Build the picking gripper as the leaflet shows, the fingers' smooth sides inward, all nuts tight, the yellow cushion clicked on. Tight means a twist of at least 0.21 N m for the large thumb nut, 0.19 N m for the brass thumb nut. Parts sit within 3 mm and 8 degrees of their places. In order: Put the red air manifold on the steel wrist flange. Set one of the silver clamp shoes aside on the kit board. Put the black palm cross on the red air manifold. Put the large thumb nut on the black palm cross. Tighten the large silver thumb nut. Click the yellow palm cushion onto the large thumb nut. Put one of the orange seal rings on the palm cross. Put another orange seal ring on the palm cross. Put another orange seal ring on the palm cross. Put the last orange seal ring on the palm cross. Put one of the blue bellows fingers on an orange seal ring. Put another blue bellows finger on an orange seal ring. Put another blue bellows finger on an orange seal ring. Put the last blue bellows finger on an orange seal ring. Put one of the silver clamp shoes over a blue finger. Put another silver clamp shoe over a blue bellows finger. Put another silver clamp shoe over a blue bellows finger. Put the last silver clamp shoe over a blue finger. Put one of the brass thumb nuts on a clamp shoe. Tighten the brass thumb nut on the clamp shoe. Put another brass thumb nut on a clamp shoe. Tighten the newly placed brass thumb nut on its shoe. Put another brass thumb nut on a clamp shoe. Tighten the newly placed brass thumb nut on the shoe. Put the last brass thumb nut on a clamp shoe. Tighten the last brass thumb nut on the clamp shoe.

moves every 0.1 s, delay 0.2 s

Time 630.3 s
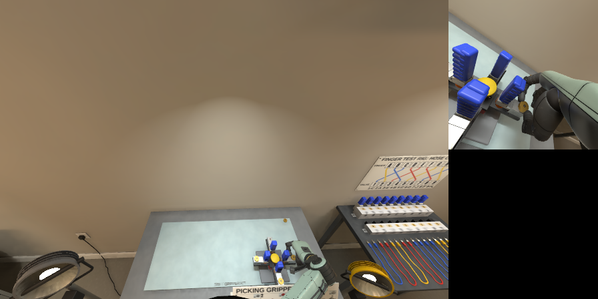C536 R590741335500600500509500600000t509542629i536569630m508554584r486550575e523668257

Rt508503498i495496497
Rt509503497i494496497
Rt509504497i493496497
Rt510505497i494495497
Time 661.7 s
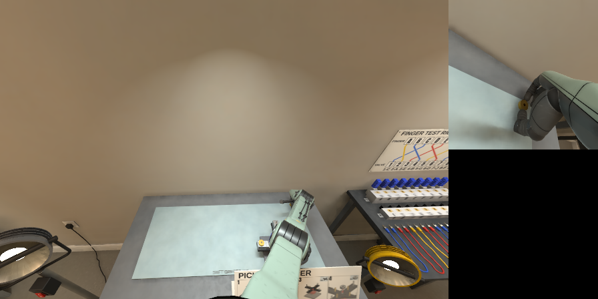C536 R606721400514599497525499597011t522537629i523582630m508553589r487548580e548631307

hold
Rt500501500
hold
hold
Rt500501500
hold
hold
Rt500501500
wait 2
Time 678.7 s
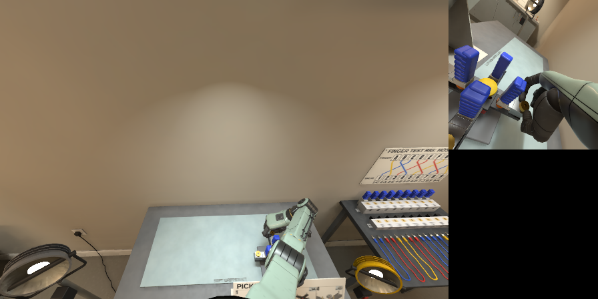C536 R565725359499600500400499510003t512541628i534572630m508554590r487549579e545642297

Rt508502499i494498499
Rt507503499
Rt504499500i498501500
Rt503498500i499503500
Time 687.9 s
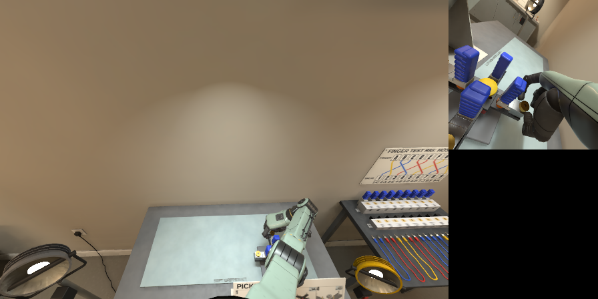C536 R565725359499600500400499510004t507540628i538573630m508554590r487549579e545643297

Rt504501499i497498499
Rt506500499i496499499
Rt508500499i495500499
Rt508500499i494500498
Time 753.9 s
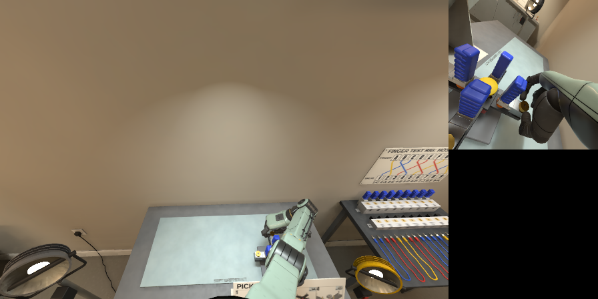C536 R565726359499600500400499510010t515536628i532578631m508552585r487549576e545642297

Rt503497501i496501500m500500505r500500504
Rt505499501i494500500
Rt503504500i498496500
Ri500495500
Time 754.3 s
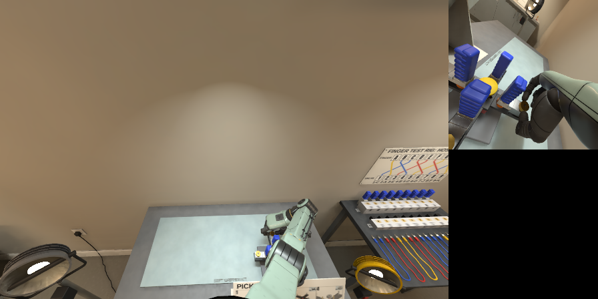C536 R565726359499600500400499510013t520534629i526580631m508552588r487549578e545642297

Rt500504500i500495500
Rt500499499i500499499
Rt500502499i500497498m500500498r500500498
Rt501504498i501495497m500499496r500500496
Rt501505498
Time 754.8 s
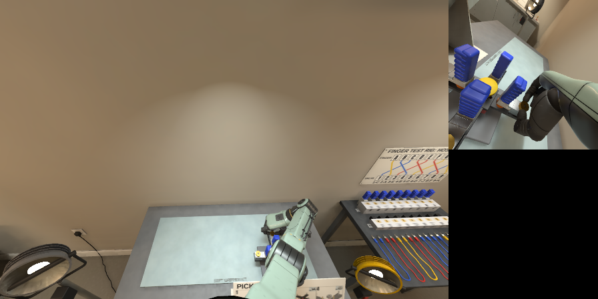C536 R565726359499600500400499510010t522535629i523577631m508552590r486549580e545642297

Rt501505498i501494498m500500496r500500497
Rt500505498m500500496r500500497
Rm500500496r500500497
Rm500500496r500501497
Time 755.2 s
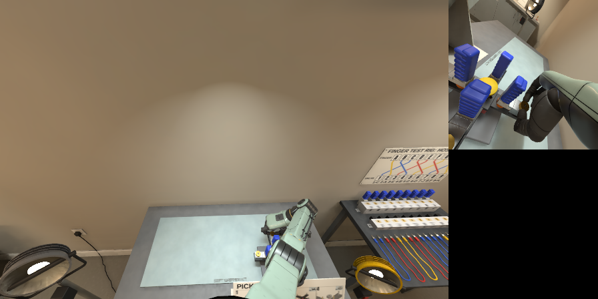C536 R565726359499600500400499510008t522537628i524576630m508552585r487549575e545642297

Rm500500496r500501497
hold
Rm500501497r500501497
hold
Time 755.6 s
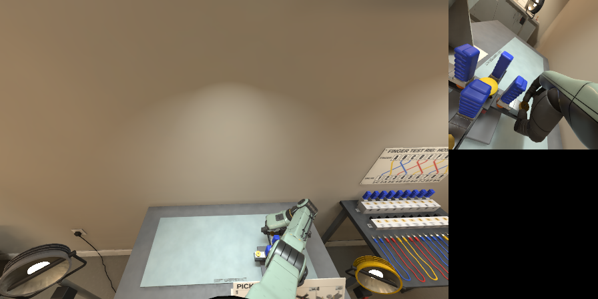C536 R565726359499600500400499510008t522537628i524576631m508552580r486550571e545642297

hold
Rm500501498r500501498
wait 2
Rt501505498i501495498m500500501r500500501
Rt500499500i500502500m500499503r500499503
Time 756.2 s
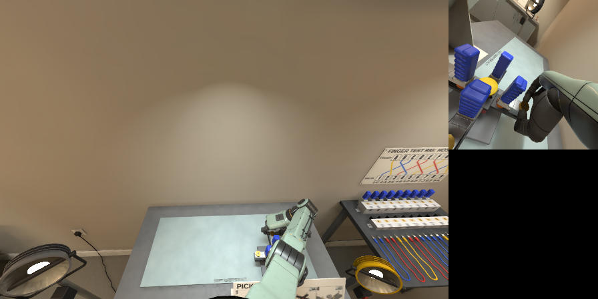C536 R565726359499600500400499510009t522537628i524576631m508553576r486552567e545642297

Rt500497500i501505500m500499504
Rt496498500i504504500r500499503
Rt490500500i509500500m500500503
Rt486502500i512496500r500500502
Rt488504500i511494500m500500502r500500502
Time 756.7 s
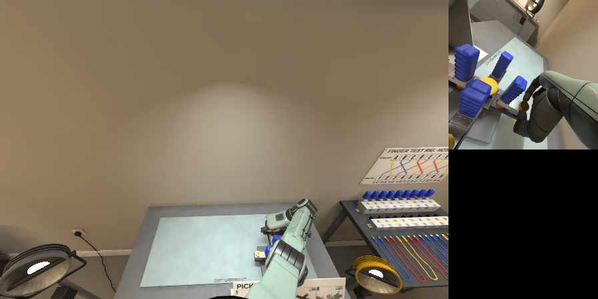C536 R565726359499600500400499510013t521535628i525580631m508552579r486550570e545642297

Rt495505500i505494500m500500502
Rt502508499i498493498r500500502
Rt506509498i495491497
Rt507507499i495493498m500500501
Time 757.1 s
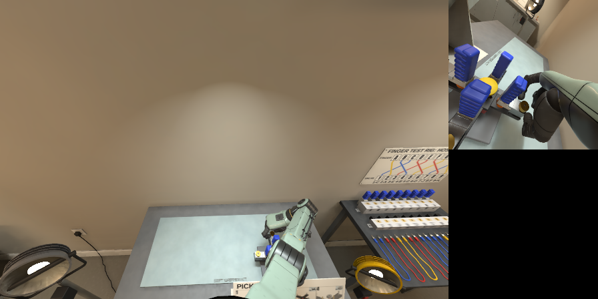C536 R565726359499600500400499510006t507538628i539574631m508552582r486550573e545642297

Rt506505499i496495498
Rt506504498i495496498
Rt507504497i495496497
Rt508504497i495496497
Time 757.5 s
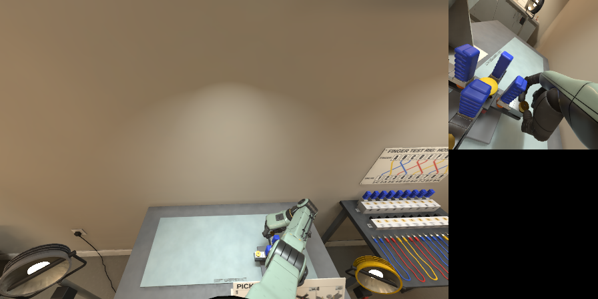C536 R565725359499600500400499510001t510542629i535571631m508552583r486550574e545642297

Rt509504497i495496497m500500501r500500501
Rt510504498i495496498
Rt509505498i495496498
Rt509505498
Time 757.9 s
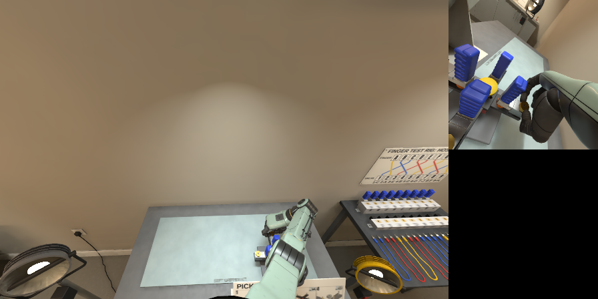C536 R565726359499600500400499510004t514540628i530573630m508552584r486550574e545642297

Rt505498500i497502500
Rt504497500i498504500
Rt503497500i499506500
Rt500498500i502504500
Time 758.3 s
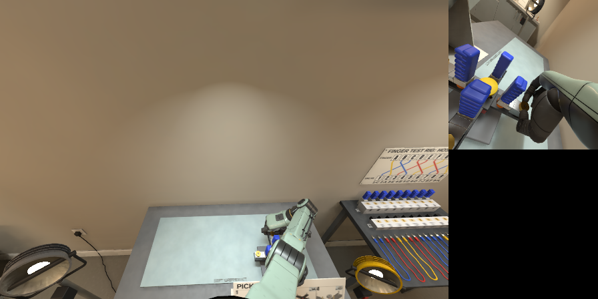C536 R565726359499600500400499509007t519537629i525575631m508552584r486550575e545642297

Rt493499500i507501500
Rt488501500i512497500
Rt487504500i512494500
Rt492505499i507494499
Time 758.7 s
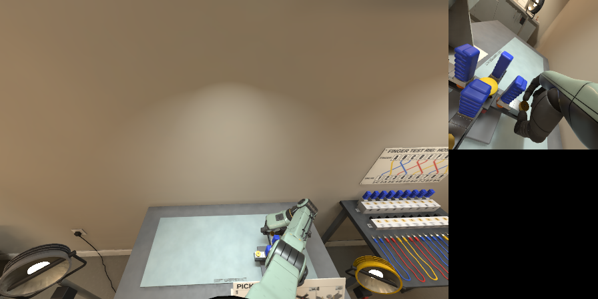C536 R565726359499600500400499510013t519534629i527581631m508552584r486550575e545642297

Rt499507499i500493499
Rt505509499i496492498
Rt506509498i495491497
Rt506505499i496494498
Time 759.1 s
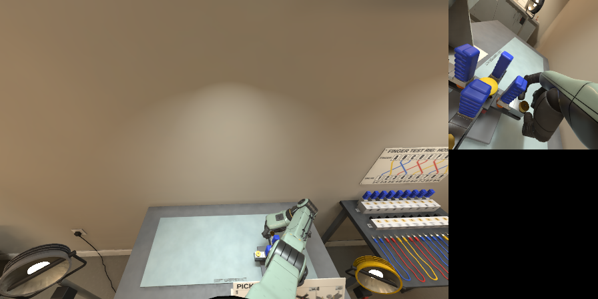C536 R565726359499600500400499510004t507539628i538573630m508552584r486550575e545642297

hold
Rt506504498
Rt506504498i496495497
Rt507504498i496496497
Ri496496497
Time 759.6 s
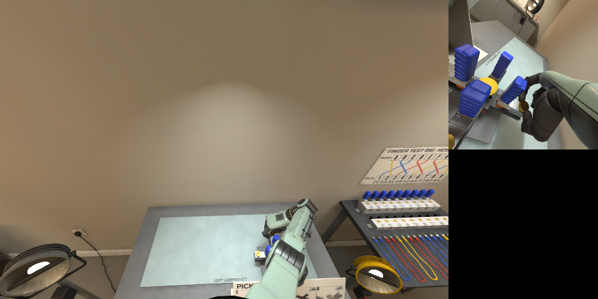C536 R565725359499600500400499510001t511542629i535571631m508552584r486550575e545642297

Rt507505498i496496498
Rt507505498
hold
Rt501497500i500503500
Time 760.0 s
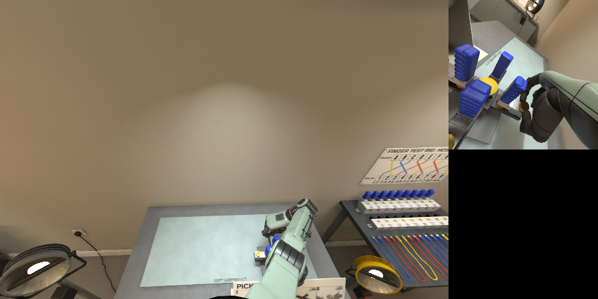C536 R565726359499600500400499510003t513540629i532573631m508552584r486550575e545642297

Rt500496500i502505500
Rt499496500i502505500
Rt497498500i503502500
Rt495500500i505499500
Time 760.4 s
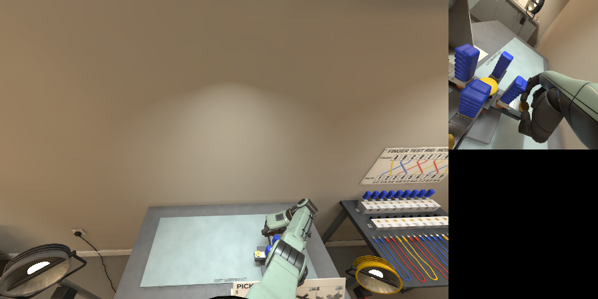C536 R565726359499600500400499509007t514538629i531576631m508552584r486550575e545642297

Rt493502500i506497500
Rt495503500i504496500
Rt499505499i500495499
Rt504508499i497493498
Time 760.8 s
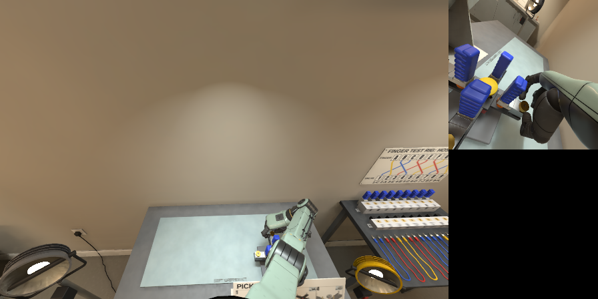C536 R565726359499600500400499510009t509536629i537577631m508552584r486550575e545642297

Rt506509498i495492497
Rt506506499
Ri496495498
Rt505505498
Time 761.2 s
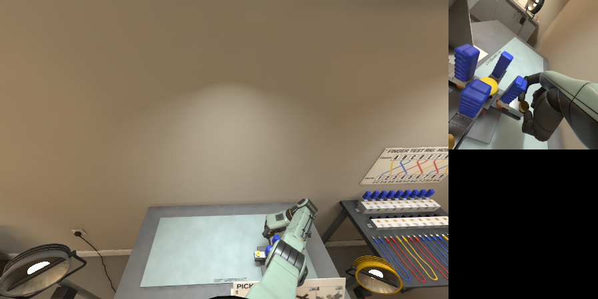C536 R565726359499600500400499510000t509542628i536571630m508552584r486550575e545642297

Rt505505498
Ri497495498
Rt506505498
hold
Rt506505498i497495497
hold
Rt504506497
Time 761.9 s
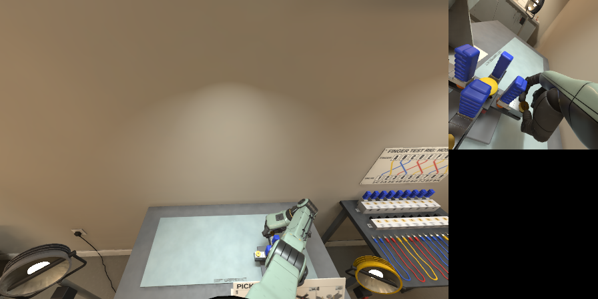C536 R565725359499600500400499510002t511541629i534572631m508552584r486550575e545642297

Rt501502499i500498499
Rt498497500i502503500
Rt498496500i503504500
Rt501496500i499505500
Rt506496500i494505500
Rt510496500i490504500
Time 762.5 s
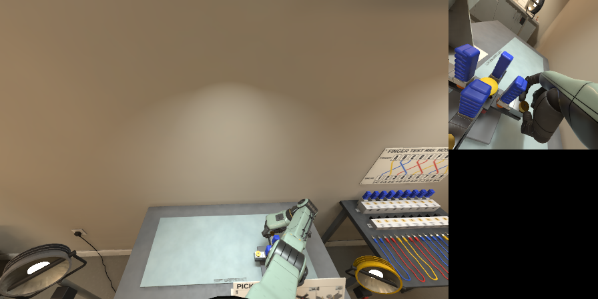C536 R565726359499600500400499510005t510539628i535575631m508552584r486550575e545642297

Rt511497500i491503500
Rt499500500i501500500m500500501
Rt502498500i497501500m500500504r500499503
Rt502498500m500500505r500498505
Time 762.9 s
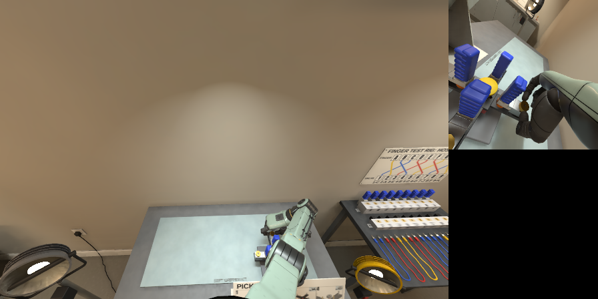C536 R565726359499600500400499510013t519534628i526580631m508552584r486550575e545642297

Rt505501500i496499500
Rt502504500i499495500
hold
Rt500503500i500495500
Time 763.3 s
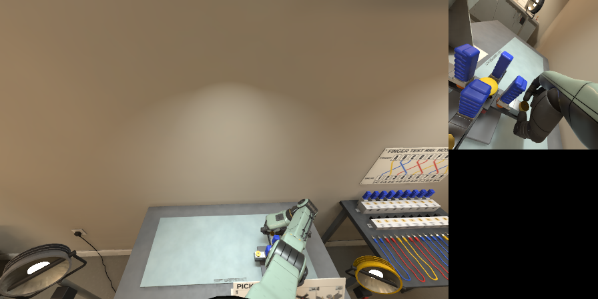C536 R565726359499600500400499510014t522533628i523581631m508552589r486548580e545642297

Rt500500499i500498499
Rt501506497i502492496m500500497r500500497
Rt502513494i503486493m500499496r500500496
Rt502515493i503485492
Rt501516494i502485493m500500496r500500496
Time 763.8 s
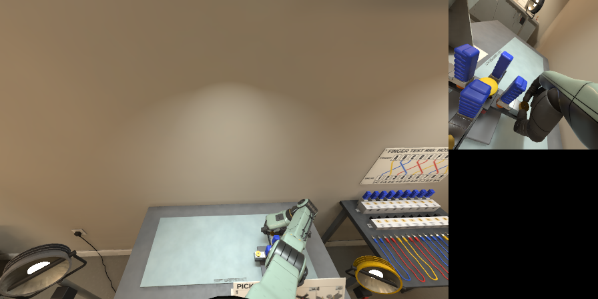C536 R565726359499600500400499510008t522537628i524576630m508552588r486548578e545642297

Rt501512496i502488495m500500496
Rt501508498i501491497m500500496r500500497
Rt502510496i502489496m500500496r500501497
Rt501507497i501492497m500500496r500501497
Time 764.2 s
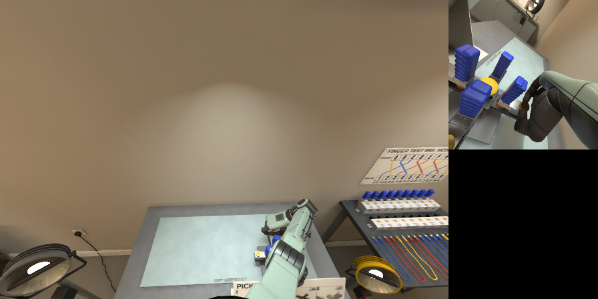C536 R565726359499600500400499510007t522538628i524575630m508552583r486548574e545642297

Rt501508497i502491496m500500496r500501497
Rt501510496i502490495m500501497r500501497
Rt501509496i501490495
Rt500506498i500493497m500502498r500501498
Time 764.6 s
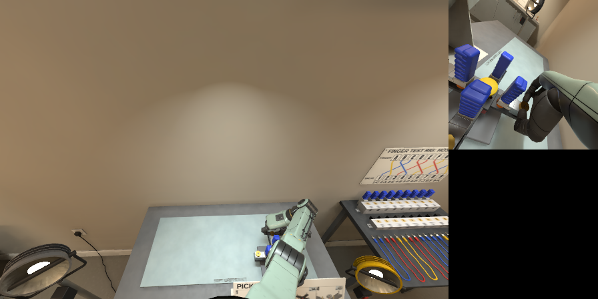C536 R565726359499600500400499510007t523537628i524575631m508552578r486550570e545642297

Rt501507497i501492497r500502499
R500500500500501500500t501509496i502491496
R501500501500505500500t501511496i502489495
R501500501500510500500t501507497i501492496r500500499
R501500500500513500500
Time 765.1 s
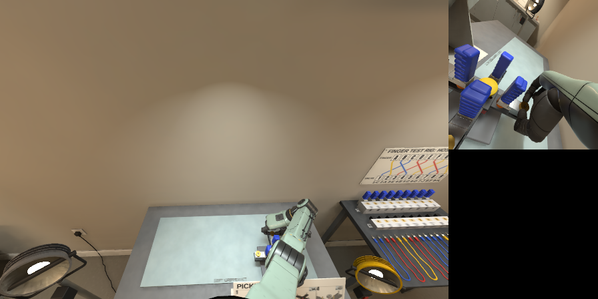C536 R565726359500600500401499510008t523537628i524575631m508554575r486552567e545643297

R501500500500514500500t501509497i501490496
R501500501500514500500t502511496i502489495
R501500501500514500500t502512495i502488494r500500501
R501500501500509500500t503514494i502486494
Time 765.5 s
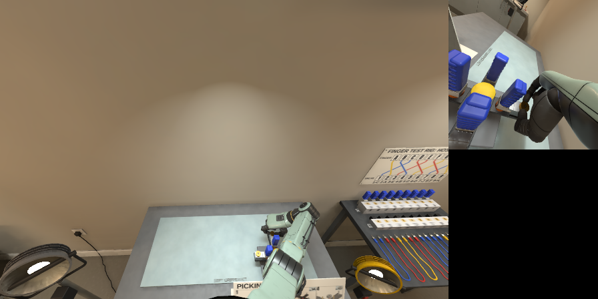C536 R565726359500600500404499527008t522537628i524575630m508554575r486552567e543648292

Rt503515493i502486493
hold
Ri503486493
hold
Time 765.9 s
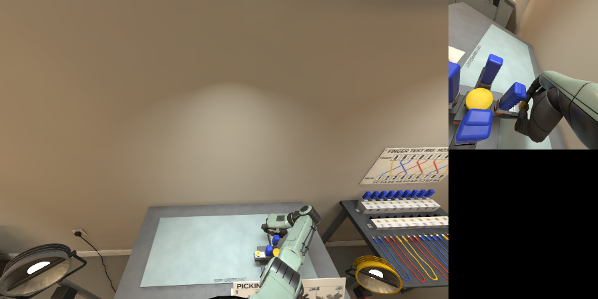C536 R565726359500600500408500539007t521538628i524574630m508554575r486552568e541651288

hold
Rt502508497i501492497
Rt500501500i499499500
Rt500499500i499500500
Ri500500499
Rt500499499i500500499
Rt500499500i500500499
Rt500495500i499504500
Rt501492500i499509500m500499506r500498505
Rt500489501i498513500m500497509r500499506
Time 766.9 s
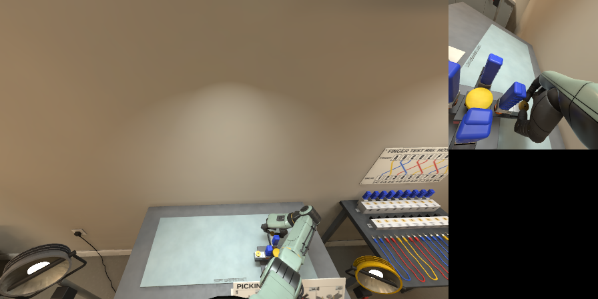C536 R565726359500600500408500539010t521536628i524576630m508554575r486552568e541651288

Ri499508500m500499510r500499506
Rm500500507r500499506
Rm500501505r500498505
R500496499t501500500r500499504
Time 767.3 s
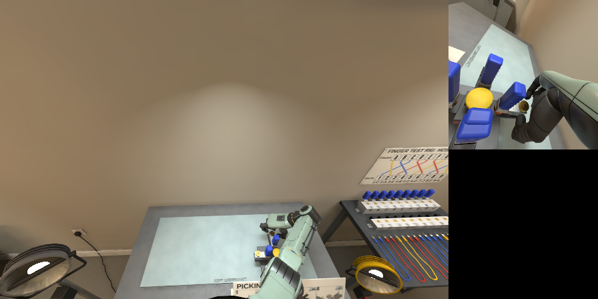C536 R565726359500600500408500539026t521525629i522589630m508552584r486550573e541651288

R500488500
R500478500
R501467502m500500501
R502459504
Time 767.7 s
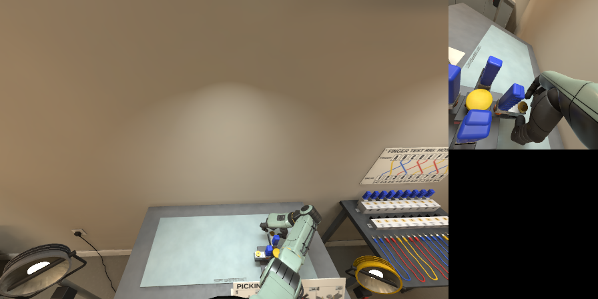C536 R565723359500600500408500539028t522524629i522589630m508553589r486549579e540651288

R502453507
R504451511
R506452517
R508455524
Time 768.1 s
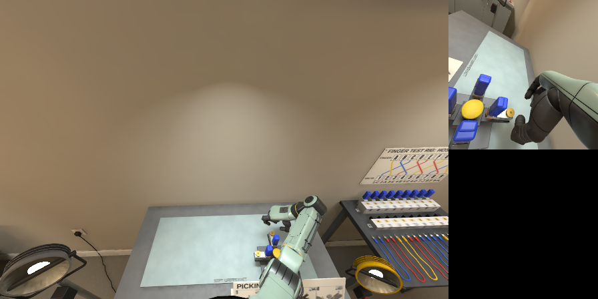C536 R566706361500600501408500539028t522524629i522589630m508553590r486549579e540651288

R510460531
R507468531
R500478527
R493489516
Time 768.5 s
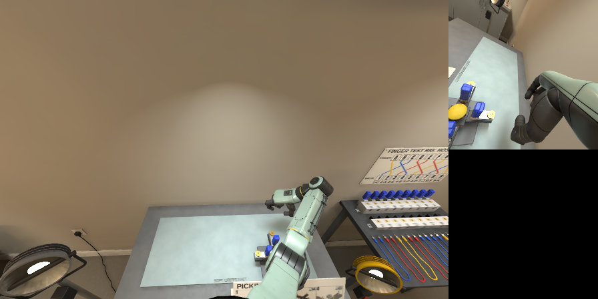C536 R569686371500600500408500539028t522524629i522589630m508553590r486549579e546642298

R490499502
R492505494
R496504495
hold
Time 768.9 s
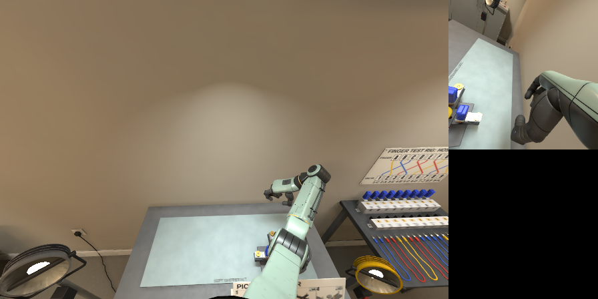C536 R567681378500600500408500539028t522524629i522589630m508553590r486549579e547636303

hold
R500500500
hold
hold
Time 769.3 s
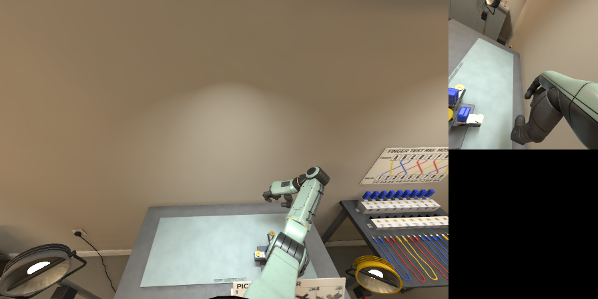C536 R566682377500600500408500539028t522524629i522589630m508553590r486549579e546638302

hold
hold
hold
hold
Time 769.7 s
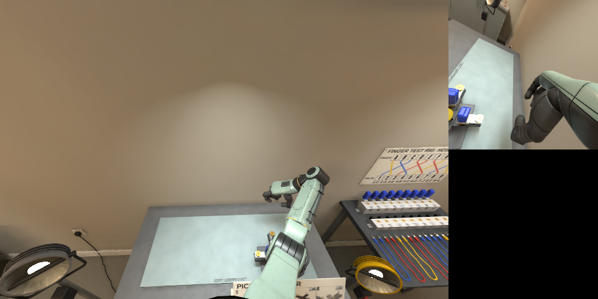C536 R566682377500600500408500539028t522524629i522589630m508553590r486549579e546638302

hold
hold
hold
hold
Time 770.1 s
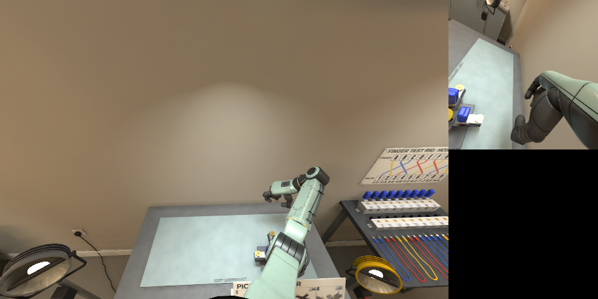C536 R566682377500600500408500539028t522524629i522589630m508553590r486549579e546638302

hold
hold
hold
hold
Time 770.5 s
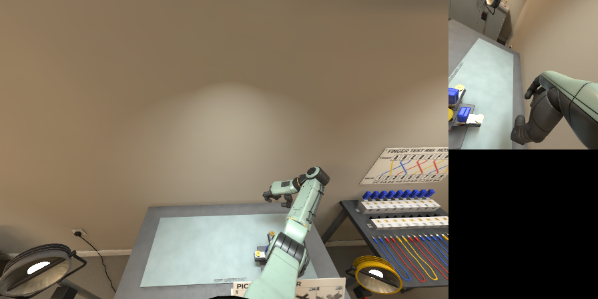C536 R566682377500600500408500539028t522524629i522589630m508553590r486549579e546638302

done
